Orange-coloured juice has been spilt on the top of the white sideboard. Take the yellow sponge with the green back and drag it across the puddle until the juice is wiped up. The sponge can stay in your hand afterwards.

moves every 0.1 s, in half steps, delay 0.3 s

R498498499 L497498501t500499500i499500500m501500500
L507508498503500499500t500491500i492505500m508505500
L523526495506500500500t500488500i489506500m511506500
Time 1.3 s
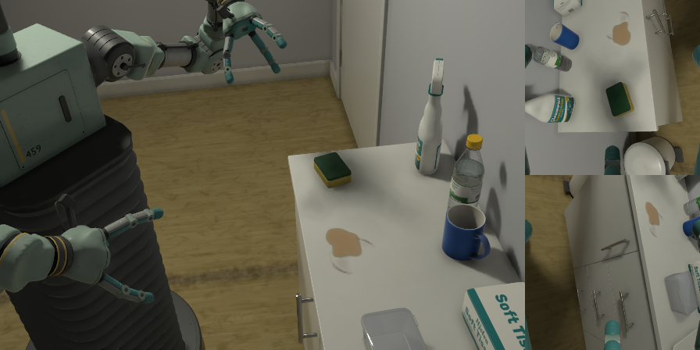C539 R430685429551561560585477452142t500418647i571541647m429541647e340685384 L486667554541561432410517461142t500582647i571459647m429459647e445693621

L544552490513502500500t500489500i490506500m510506500
L566572487516502501500t500496501i496502501m504502501
L579584485521502501500t500486502i480512502m520512502
L584586485521500501500t500501500i499501500m501501500
L583586487522502499500t500501499e520492492
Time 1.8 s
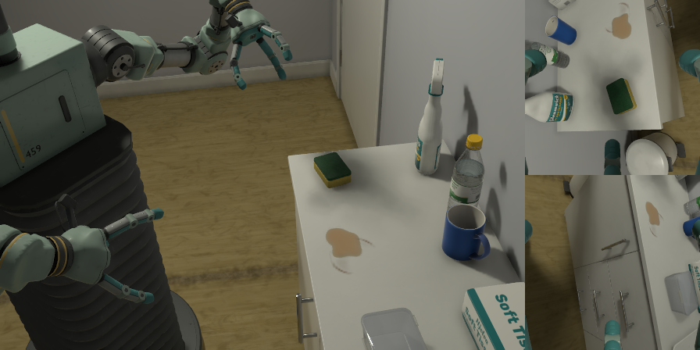C539 R430686429551562560585477452142t500418647i571541647m429541647e340684384 L491674553540565435409518463123t500570647i560465647m440465647e445693621

R496498501 L583586487522502499500t500502499i500500499m500500499e528490486
L581588486522502499500t500500499i504497499m496497499
L577590485521500501500
L568590486519500500500
L556584486517500500500e531494479
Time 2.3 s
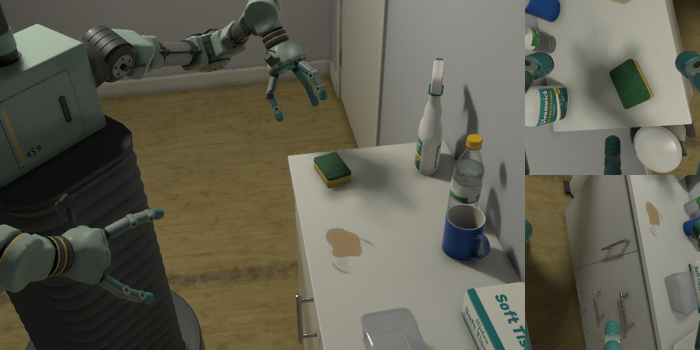C539 R430686429551562560585477452142t500418647i571541647m429541647e340685384 L511695549538575446408523468113t500567647i555469648m445469648e447692621

L540572489515500499500e524502479
L525556490511500498500e517506481
L511536493507500498500e511506487
hold
L498502499
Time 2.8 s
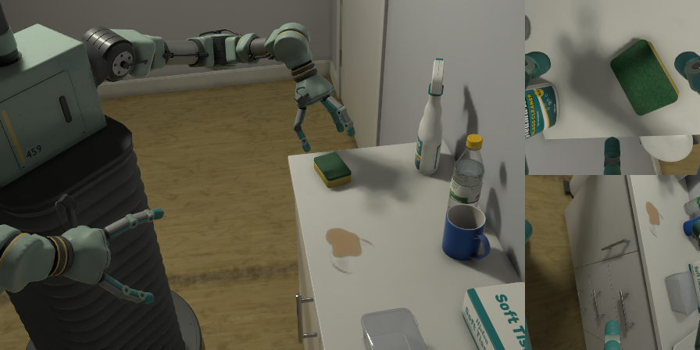C539 R430686429551562560585477452142t500418647i571541647m429541647e340685384 L525715546537582457408527472118t500567647i558466647m442466647e454690617

L497496501501500498500
hold
hold
L497506497
L496522492t500499500
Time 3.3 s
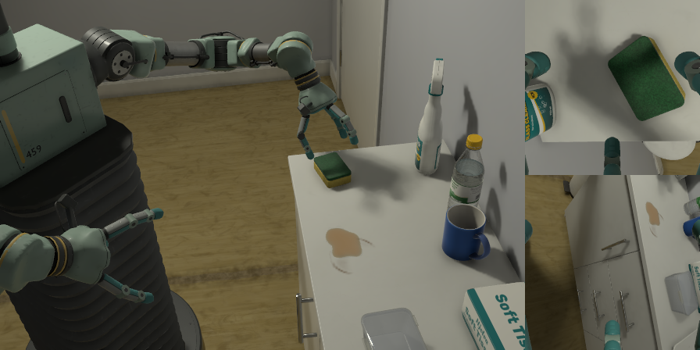C539 R430686429551562560585477452142t500418647i571541647m429541647e340685384 L526719545537583459408528473118t500567647i558466647m442466647e455691615

L497540490t500488500i494504500m506504500
L500554489t500486500i491505500m509505500
L501554490502500501500t500489500i491505500m509505500e499514491
L503548492i491505500m509505500e503500497
L502530494t500498500i491506500m509506500e504494499
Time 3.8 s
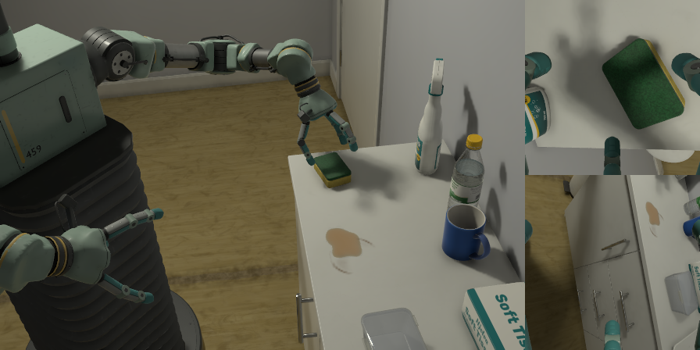C539 R430686429551562560585477452142t500418647i571541647m429541647e340685384 L526724544537583459408528473110t500561647i556468647m444468647e454693615

L501518498t500498500i491506500m509506500e503500499
L499508497t500495500i491506500m509506500
Lt500493500i490506500m510506500
Lt500491500i489506500m511506500
Lt500489500i489506500m511506500
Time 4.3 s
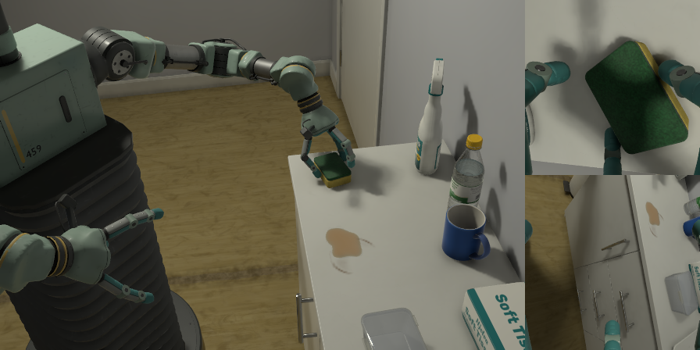C539 R430686429551562560585477452142t500418647i571541647m429541647e340685384 L527733543537583459408528473084t500553647i542476647m458476647e454694614

L497498501t500488499i495503499m505503499
Lt500488499i496502499m506504499
L497500501t500498499i497502499m504504498
Lt500496499i492504498m509507498
Lt500493498i488507497m513510496
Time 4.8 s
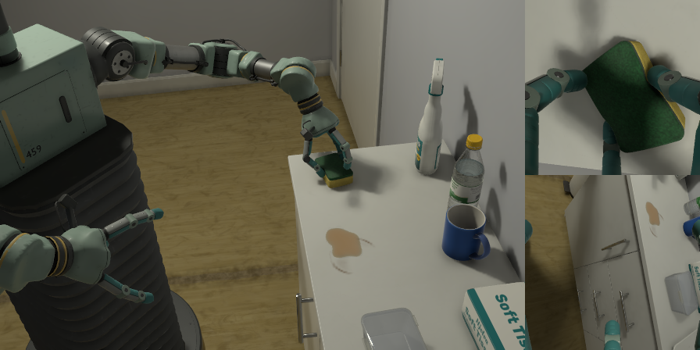C539 R430686429551562560585477452142t500418647i571541647m429541647e340685384 L527734542537583459408528473060t500542647i529483647m467479647e454694614

Lt500490498i488507496m514510496
Lt500490498
L496496499t500491498i495503498m510508496
Lt500491498i497502499m509508497
Lt500491498i497501500m509508497
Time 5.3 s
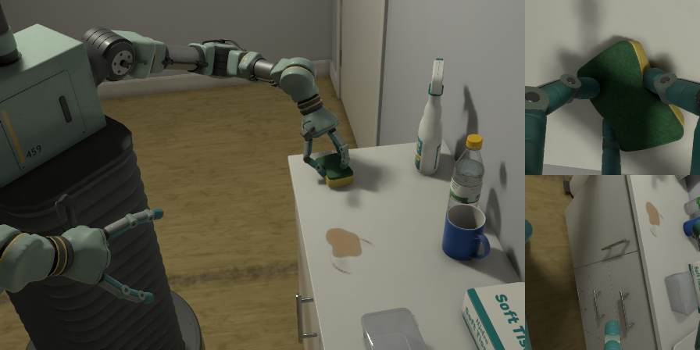C539 R430686429551562560585477452142t500418647i571541647m429541647e340685384 L527734542537583459408528473043t500538646i518490643m475483646e454695614

Li498501500
Lt500491498i498501500
L496494501t500494499i501499501m504506499
Lt500496500i503498503m502505500
L496494501t500497500i505498503m501504500
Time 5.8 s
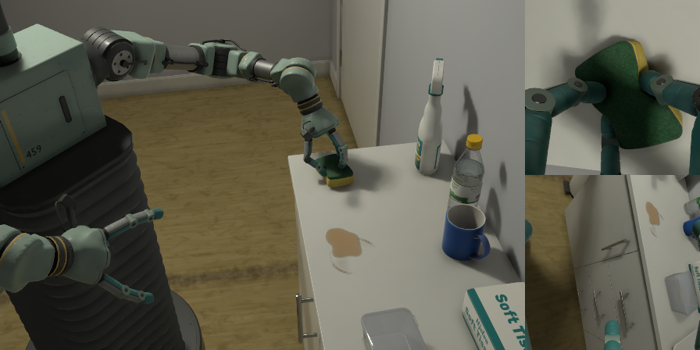C539 R430686429551562560585477452142t500418647i571541647m429541647e340685384 L527734542537583459408528473034t500535646i513492642m479485645e454695614

Li504498502
Lt500496499i503498501m502504499
Lt500497499i502498501m502504499
L496496499i502499501m502504499
L496486499i502499501
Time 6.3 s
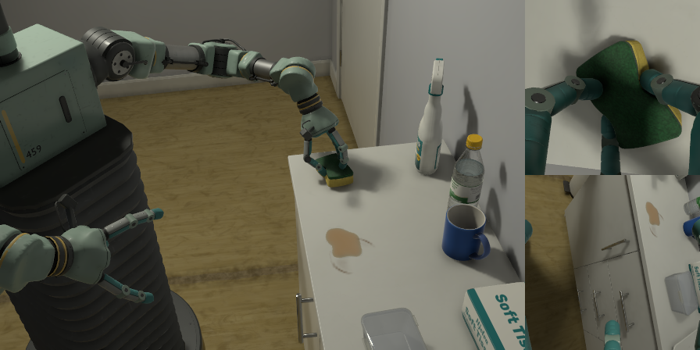C539 R430686429551562560585477452142t500418647i571541647m429541647e340685384 L527734542537583459408528473040t500536647i517490645m477483647e454694614

L498474495500498500500m502504499
L500458481500496500500
L503448461500492500500
L508450435501490498500e549490458
L511460413499488497500e557504435
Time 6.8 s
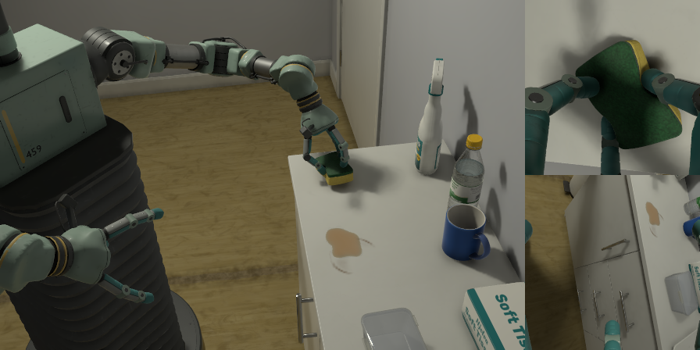C539 R430686429551562560585477452142t500418647i571541647m429541647e340685384 L527731542537584459408528473044t500537647i519489646m475482647e454693614

L512476398498488499500e559518417
L512486392498488499500e558512412
L512502392500488500500i501500500e555510409
L513512396501490498500e551500414
L509520414500492500500e538502426
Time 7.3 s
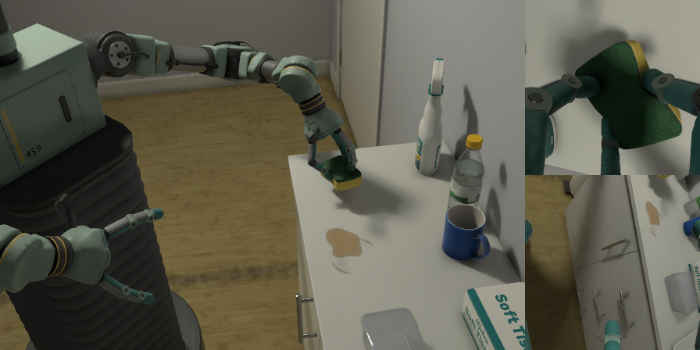C539 R430686429551562560585477452142t500418647i571541647m429541647e340684384 L529723524540583462410528465045t500537647i519489646m474482647e465692604

L507520437498492499500e527500446
L502512465
Li499500500m504505499
hold
R497496501 L497498501
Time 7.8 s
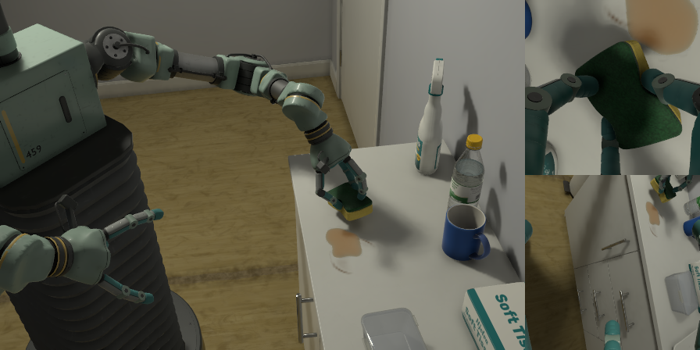C539 R430686429551561560585477452142t500418647i571541647m429541647e340684384 L532727504543583466413528458045t500537647i520489646m474482647e475692586

hold
hold
Li501500500m504505499
hold
L499498502t500496500
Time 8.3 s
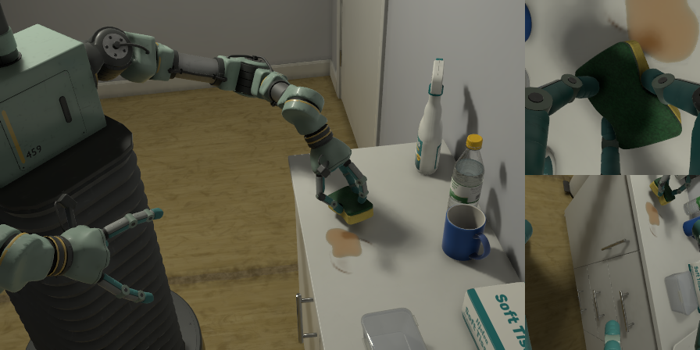C539 R430685429551562560585477452142t500418647i571541647m429541647e340684384 L532727503543583465414528458045t500537647i519489646m474482647e475693585

hold
Lm504505499
L497496501t500496499
hold
hold
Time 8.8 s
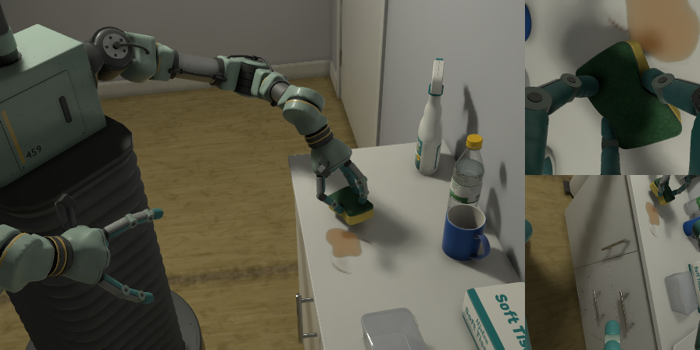C539 R430685429551561560585477452142t500418647i571541647m429541647e340684384 L532728503543583465414528458046t500538647i520489646m474482648e475693585

L500520500e499502496
L503542499e499504496
L501548498
L499536497501500498500
L498518487
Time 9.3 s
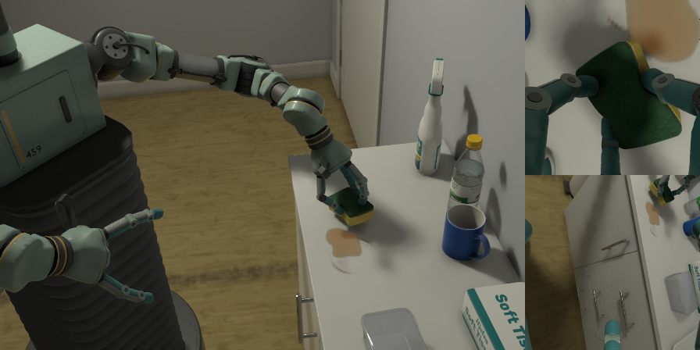C539 R430685429551561560585477452142t500418647i571541647m429541647e340684384 L533730503543583465414528458046t500538647i520489646m473481648e475693585

L499510472
L501504443
L503504418e524502424
L503504395e534486408
L503502387e537474401
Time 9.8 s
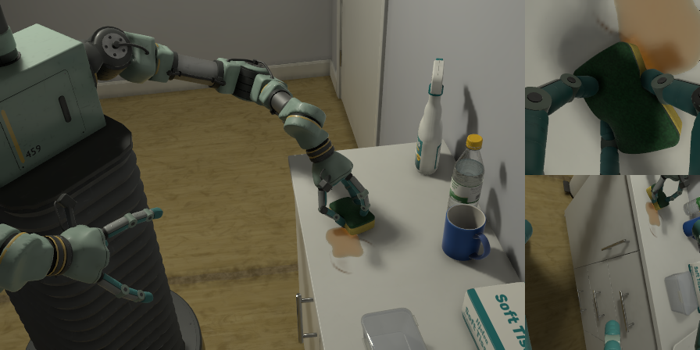C539 R430685430551562560585477452142t500418647i571541647m429541647e340684384 L533736498544583466414528458045t500537647i520488646m474481648e476695581

L499502387e532472401
L493500398e525472409
L476500422e517476432
L460500446e511482457
L445502481e506484494
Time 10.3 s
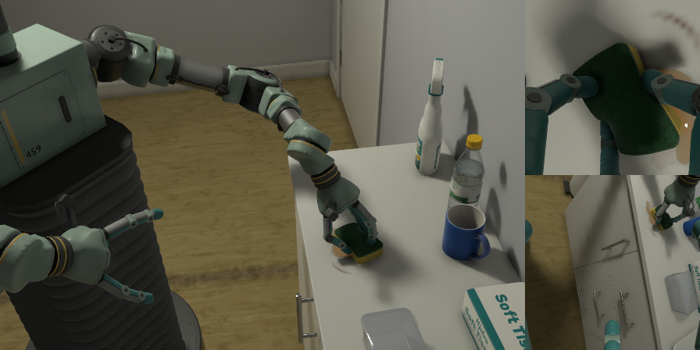C539 R430686429551561560585477452142t500418647i571541647m429541647e340684384 L534736477544583466414528458045t500536647i520488646m474481648e482691565

L441502511
L453502551
L468502580
L481502603
L488502614i499500500
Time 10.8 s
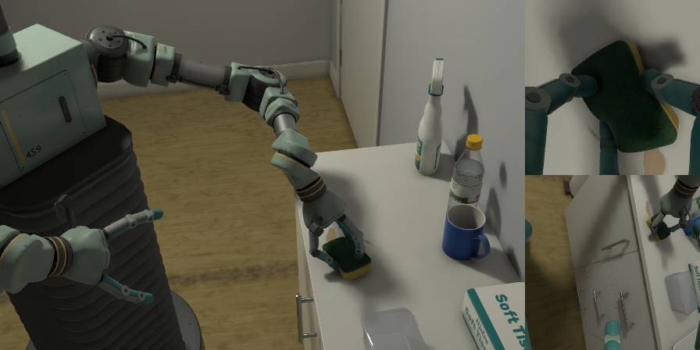C539 R430685429551561560585477452142t500418647i571541647m429541647e340684384 L525736470544583465414529458046t500536647i521488646m475480648e484686559

L490502613
L491502605
L491502580
L493498557
L496482535
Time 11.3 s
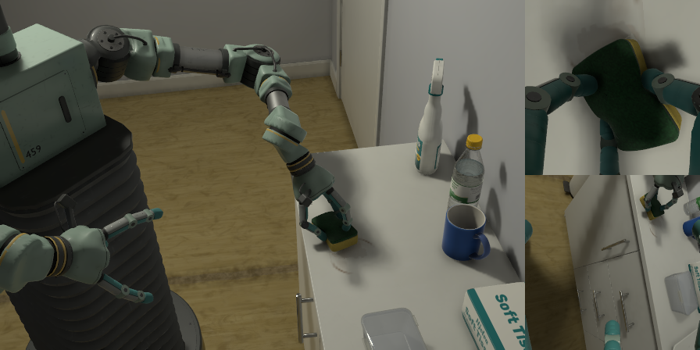C539 R430685429551561560585477452142t500418647i571541647m429541647e340684384 L522736492544583465414528458046t500537647i521488647m475481648e481683580

L497462527
L497434520
L496414524
L495402539
L496404554
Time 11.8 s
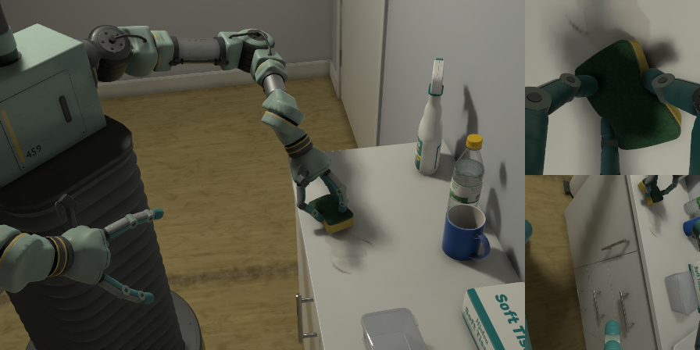C539 R430686429551561560585477452142t500418647i571541647m429541647e340684384 L521732503544583466414528458046t500538647i521488646m474481648e478678592

L498424561
L497452556
L498476535
L499490516
hold
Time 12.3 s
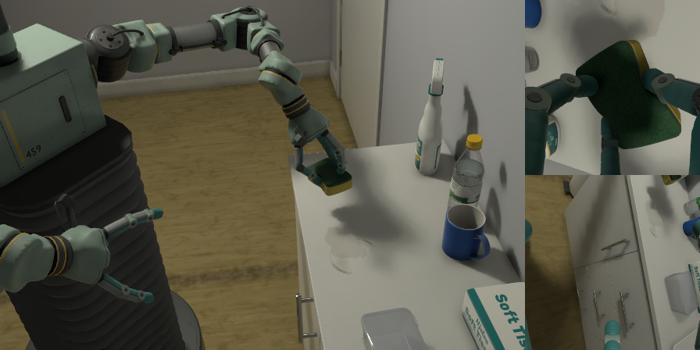C539 R430685429551561560585477452142t500418647i571541647m429541647e340684384 L521713514544583466414528458046t500538647i521488646m474482648e476667601

hold
hold
hold
hold
hold
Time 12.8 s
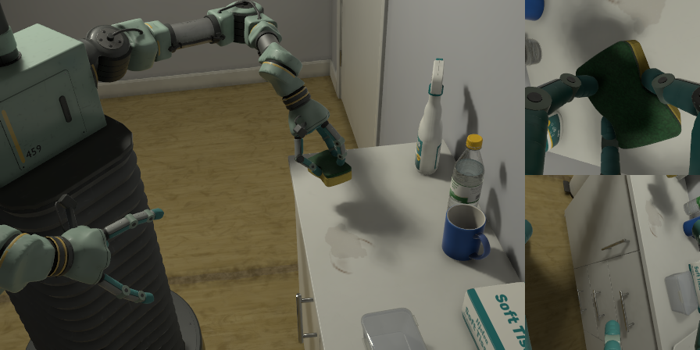C539 R430686429551562560585477452142t500418647i571541647m429541647e340684384 L521711517544583466414528458046t500538647i521488646m474482648e474664605

hold
hold
hold
hold
hold
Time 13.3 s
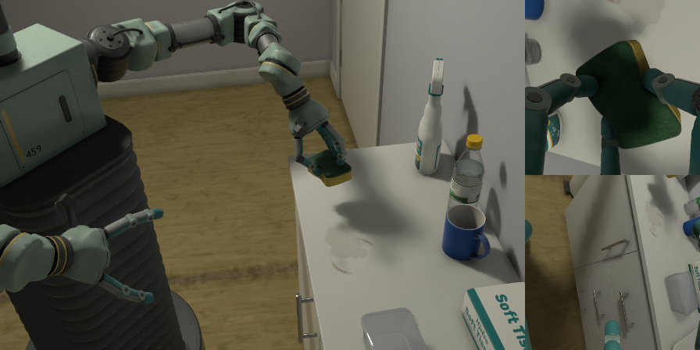C539 R430685429551562560585477452142t500418647i571541647m429541647e340684384 L521711517544583466414528458046t500538647i521488646m474482648e474664605

hold
hold
hold
hold
hold
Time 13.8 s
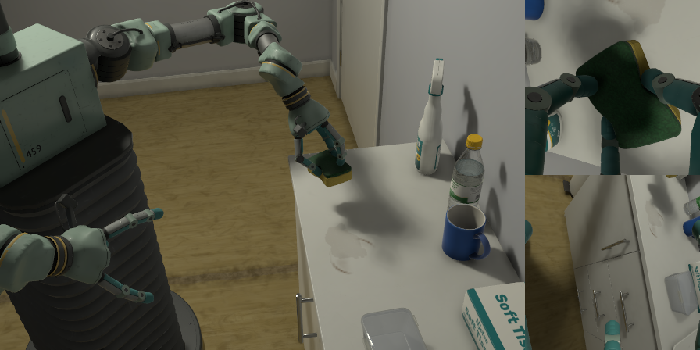C539 R430685429551562560585477452142t500418647i571541647m429541647e340684384 L521711517544583466414528458046t500538647i521488646m474482648e474664605

hold
hold
hold
hold
hold
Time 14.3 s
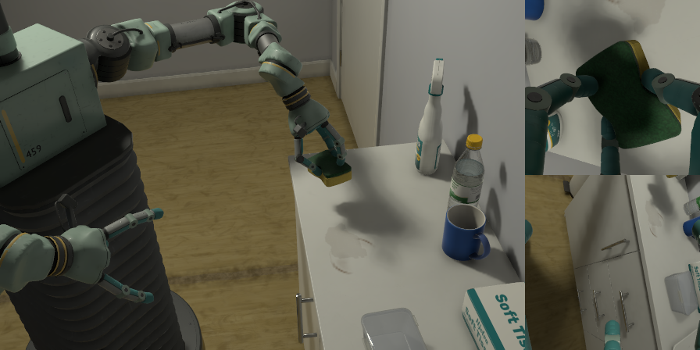C539 R430685429551562560585477452142t500418647i571541647m429541647e340684384 L521711517544583466414528458046t500538647i521488646m474482648e474664605

done
